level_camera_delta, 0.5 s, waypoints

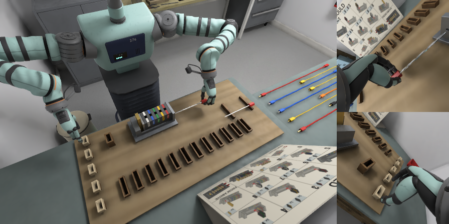R -341 551 303, 0 100 0, 46 0 -89, 34, tips 13 8 104, 13 71 105, 5 37 62. L 163 583 490, -13 99 8, -44 -13 89, 11, tips 13 -27 104, 18 -51 105, 4 -51 105. Camera 646, 0 81 59, 100 1 0

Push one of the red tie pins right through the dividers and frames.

R500500500500500500499t500500500i500500500m500500500 L491499495500500500489t502484494i499508497m500504498
